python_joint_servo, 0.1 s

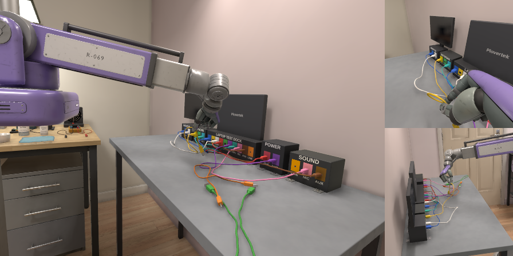R joints 15 80 76 48 -87 -53, 577 28 127, -38 39 -84, 72 69 0, 0, tips 18 42 122, 17 52 120, 7 33 71, -8 29 64, -17 31 56. Torso joints 682. Base. Camera 285 -716 248, 35 93 -14, 94 -34 5
arm.servo_j([0.254, 1.399, 0.076, 0.839, -1.511, -0.929])
arm.gripper.move(0.000)
arm.move_thumb(0.018, 0.042, 0.122)
arm.move_index(0.017, 0.052, 0.120)
arm.move_middle(0.007, 0.033, 0.071)
arm.move_ring(-0.008, 0.029, 0.064)
arm.move_little(-0.017, 0.031, 0.056)
torso.move(0.682)
base.move(0.000, 0.000, 0.000)

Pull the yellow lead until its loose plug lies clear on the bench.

arm.servo_j([0.206, 1.366, 0.066, 0.800, -1.480, -1.034])
arm.move_thumb(0.017, 0.056, 0.116)
arm.move_index(0.020, 0.038, 0.114)
arm.move_middle(0.007, 0.033, 0.070)
arm.move_ring(-0.008, 0.029, 0.062)
arm.move_little(-0.016, 0.031, 0.058)
base.move(0.000, 0.000, -0.001)
